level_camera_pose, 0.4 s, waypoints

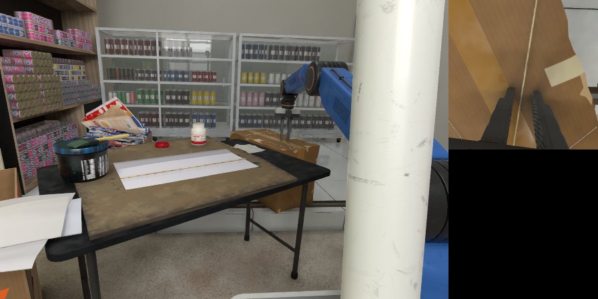R 350 334 1443, 0 100 0, 100 0 -4, 26. Camera 327, 1 27 96, 100 -3 0
R587584611500600500600500496026

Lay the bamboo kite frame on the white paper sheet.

R587583611500600500600500497000
